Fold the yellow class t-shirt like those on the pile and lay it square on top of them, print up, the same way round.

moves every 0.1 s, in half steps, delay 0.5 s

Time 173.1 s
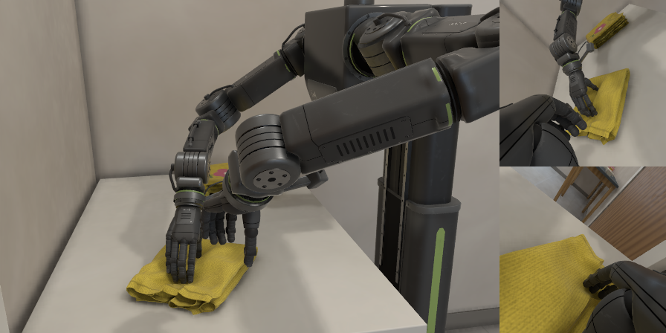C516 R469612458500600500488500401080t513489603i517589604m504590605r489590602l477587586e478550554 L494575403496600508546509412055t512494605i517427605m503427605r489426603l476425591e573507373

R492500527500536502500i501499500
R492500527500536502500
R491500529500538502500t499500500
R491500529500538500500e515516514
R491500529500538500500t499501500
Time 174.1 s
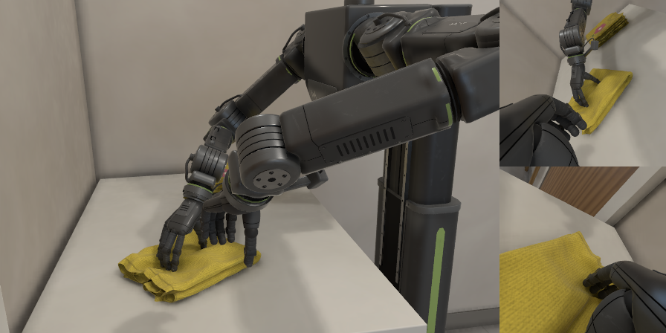C516 R465612469500600500441500420080t513490603i518589604m503590605r489590602l477587586e486560563 L494575403496600508546509412055t512494605i517427605m503427605r489426603l476425591e573507373

R492500527500536502500
R496500519500526502500t501501500
hold
hold
R501500504500502500500t500501500
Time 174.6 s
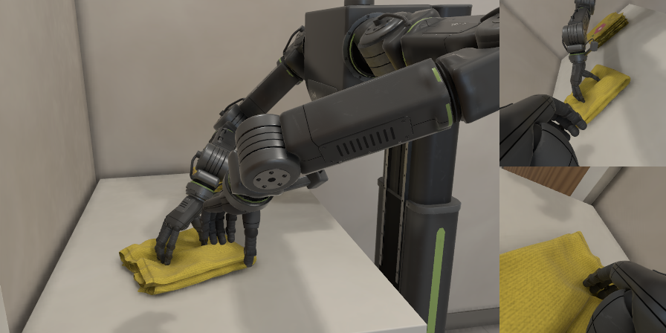C516 R463612473500600500425500434080t513492603i518589604m503590605r489590602l477587586e488562564 L494575403496600508546509412055t512494605i517427605m503427605r489426603l476425591e573507373

hold
hold
hold
hold
hold
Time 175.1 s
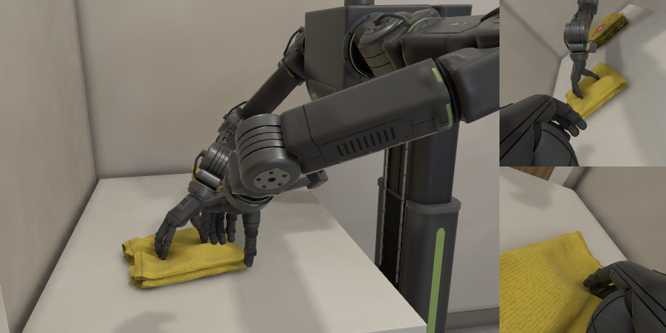C516 R462612476500600500415499447080t513493603i517589604m503590605r489590602l477587586e491564565 L494575403496600508546509412055t512494605i517427605m503427605r489426603l476425591e573507373

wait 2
R500496500 L502494502
R500482500e497480497 L502482502e500486500
R500464502e497462497 L502464502e500468500
R502446502t500500501e496446499 L502446502e500452500
R502434502t499497500e496440499 L503434503e500444500
R502432502t499496500e496440499 L503432503e500442500
R502436502e498442498 L502436502e500444500
R502448502e500444498 L502448502e496446499
R502464502e503454497 L502464502e494456499
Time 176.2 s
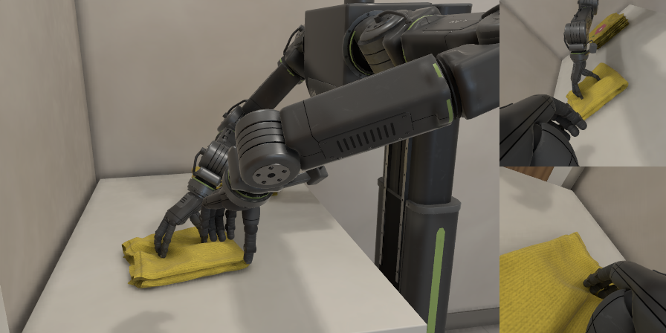C516 R462610476500600500415500447080t513493603i517589604m503590605r489590602l477587586e490562565 L494573403496600508546509412055t512494605i517427605m503427605r489426603l476425591e573505373

L502480502
hold
hold
hold
hold
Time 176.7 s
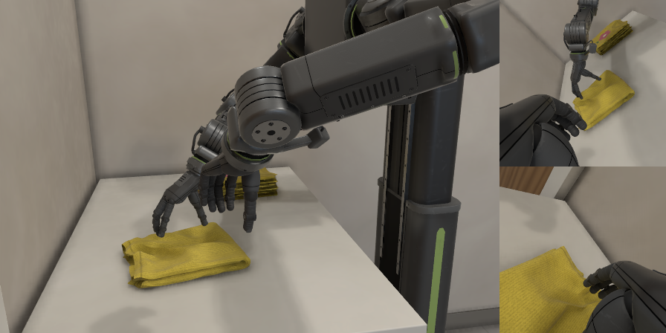C516 R462597477500600500415500448080t513489603i517589604m503590605r489590602l477587586e490549565 L494560403496600508546509412055t512494605i517427605m503427605r489426603l476425591e573492373

L499498506
L490500518503502505500
L476506542506506510500
L459510571512510519500
L443514604518514527500
L432516636525514534500e436558500
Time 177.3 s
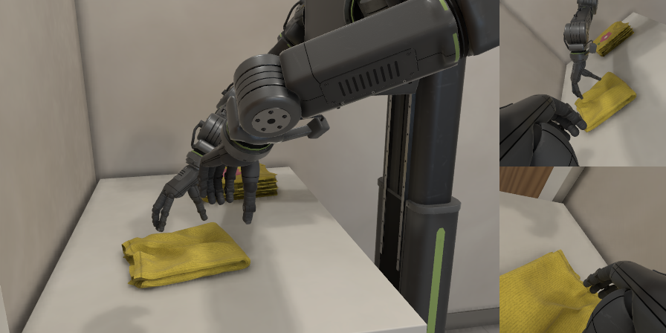C516 R462596477500600500415500448080t513489603i517589604m503590605r489590602l477587586e490547565 L494559403496600508546509412055t512494605i517427605m503427605r489426603l476425591e573491373

L428516664534510541500e431582505
L428510687543502547500e435606514
L433500696552490549500e447628527
L438490689557474546500e465650543
L446480666560456541500
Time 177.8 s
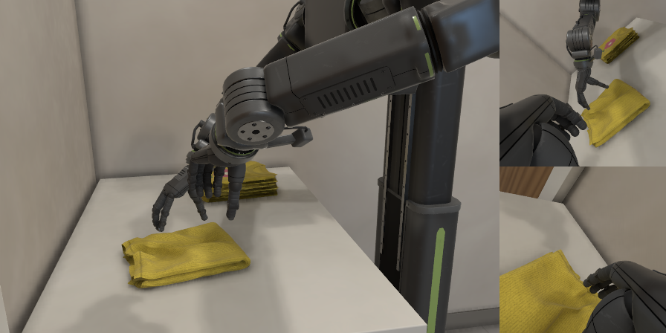C516 R462596477500600500415500448080t513489603i517589604m503590605r489590602l477587586e490547565 L486561417485597517538521410055t512494605i517427605m503427605r489426603l476425591e566496372

L452478629559438530500
L459486581555422519500
L471504528549408503500e587660612
L488530479540400487500e615640627
L512560437529396472500e632614633
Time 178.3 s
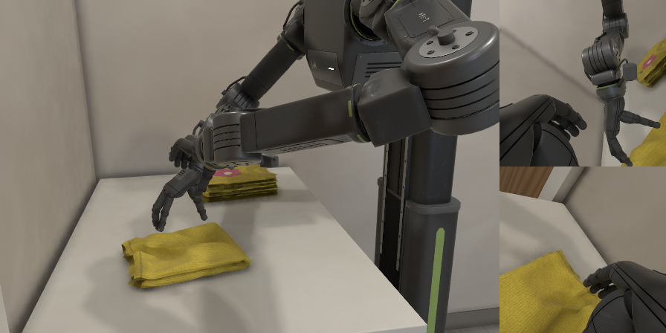C516 R462596477500600500415500448080t513489603i517589604m503590605r489590602l477587586e490547565 L471561453456579543532558425055t512494605i517427605m503427605r489426603l476425591e555519377

L539586409520400457500e639584635
L567604396512406449500e640556631
L588610395507416444500e630530622
L600604406503430443500e615512608
L600590422501444449500e594500591
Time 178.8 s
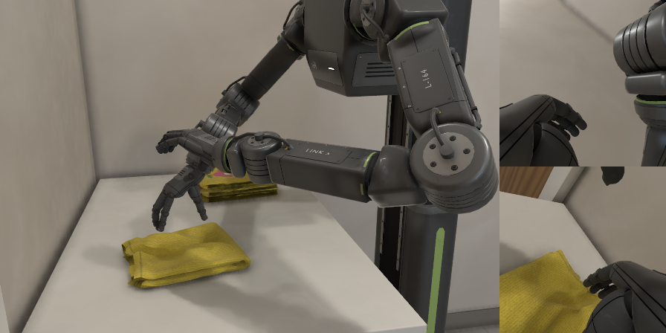C516 R462596477500600500415500448080t513489603i517589604m503590605r489590602l477587586e490547565 L465560461432564536556577469055t512494605i517427605m503427605r489426603l476425591e565543392

L588570440499458459500e572494570
L564548461498472471500e547494548
L538526478
L519512490500492492500
hold
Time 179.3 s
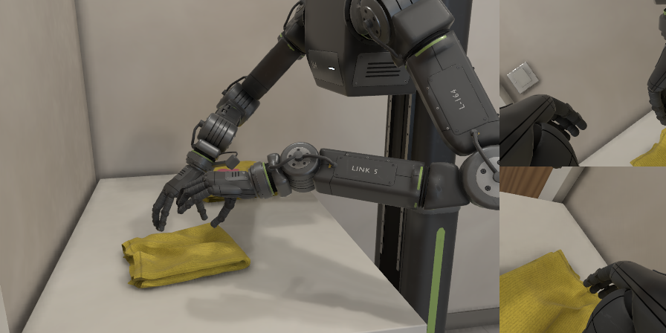C516 R462596477500600500415500448080t513489603i517589604m503590605r489590602l477587586e490547565 L480581440447585504584552517055t512494605i517427605m503427605r489426603l476425591e594554418

hold
hold
hold
L502498502 B498500496
B491500483
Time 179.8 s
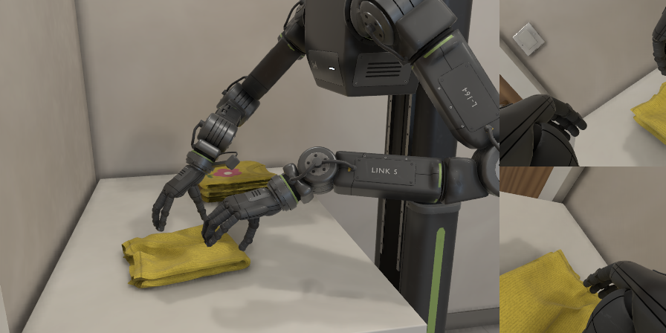C516 R462596477500600500415500448080t513489603i517589604m503590605r489590602l477587586e490547565 L488587435458591498587541528055t512494605i517427605m503427605r489426603l476425591e600553424

B482501465
B474502449
B469503439
B466503435
B468503438
B473502447
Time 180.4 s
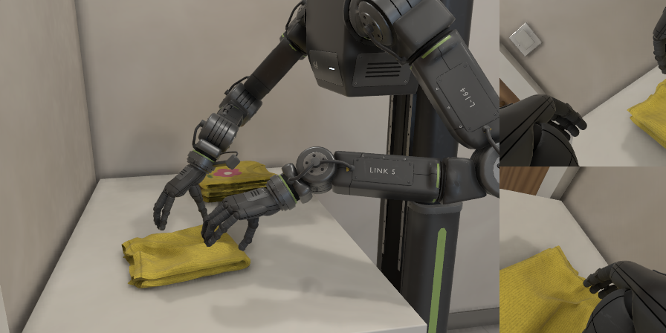C516 R464596482500600500412500452080t513489603i517589604m503590605r489590602l477587586e497547569 L487588439459591500588540524055t512494605i517427605m503427605r489426603l476425591e600553424

B481501462
B490500480
hold
hold
hold
